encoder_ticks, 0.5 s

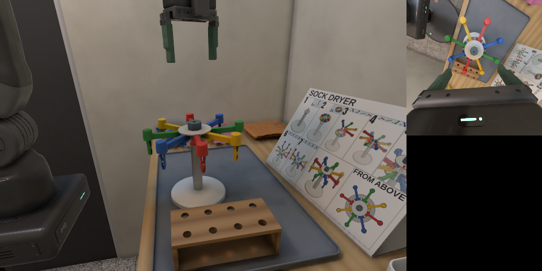R joints -7 19 70 0 91 -113, 522 -8 389, 0 0 -100, 86 50 0, 110. Torso joints 473. Base. Camera 461 -539 396, 13 92 -36, 99 -16 -4
1967,2268,2839,2049,3085,761,110,473,0,0,2048

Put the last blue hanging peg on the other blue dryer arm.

done
